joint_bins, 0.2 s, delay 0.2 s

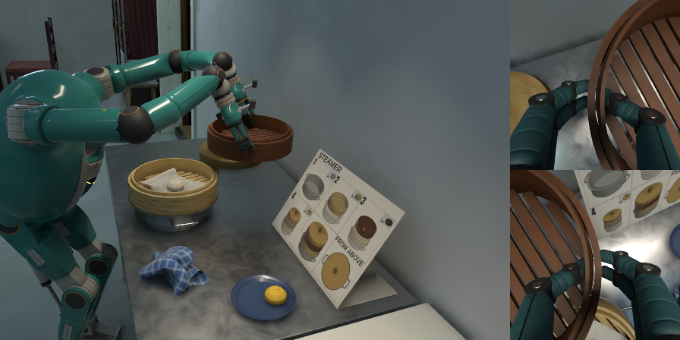R joints 112 42 -61 79 -112 90 -33, 662 -65 280, 48 0 -88, 2 -100 1, 8, tips 0 -14 145, 12 11 147, -12 11 146. L joints 112 65 -70 90 -102 82 -36, 652 213 274, 47 3 -88, 5 -100 0, 9, tips 0 14 144, 12 -12 146, -12 -12 146. Torso joints 418. Base. Camera 723 -1291 764, -3 91 -42, 100 5 6

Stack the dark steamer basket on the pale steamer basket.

122 145 134 156 136 129 127 0 128 128 128 128 128 128 128 127 128 133 131 128 159 130 141 167 0 128 128 128 128 128 128 128 128 128 128 128 128 128
